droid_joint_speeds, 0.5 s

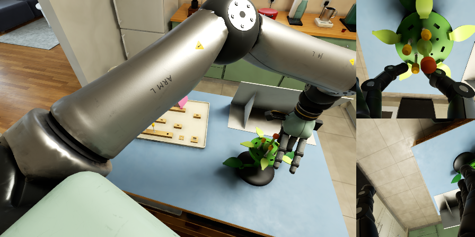R joints -11 146 20 103 -73 52 37, 464 -377 481, 0 0 -100, 0 100 0, 126, tips 0 -75 145, 23 74 147, 0 74 147, -23 74 147. L joints 111 -12 -127 63 -62 38 2, 590 -64 218, -3 1 -100, 96 26 -3, 22, tips 0 21 145, 23 -95 135, 0 -19 147, -23 -95 135. Torso joints 851. Base. Head 34 48. Camera 121 41 717, 56 37 -74, 55 -83 0

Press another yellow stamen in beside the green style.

[0.00, 0.00, 0.01, 0.00, 0.00, 0.00, 0.01, 0.00, 0.000, 0.000, 0.000, 0.000, 0.000, 0.000, 0.000, 0.000, 0.000, 0.000, 0.000, 0.000, 0.27, 0.25, 0.09, 0.30, -0.10, 0.07, -0.14, 0.82, 0.000, 0.000, 0.000, 0.000, -0.005, -0.005, 0.000, 0.000, 0.000, 0.000, -0.007, -0.005, 0.000, 0.000, 0.000, 0.000, 0.00, 0.00]
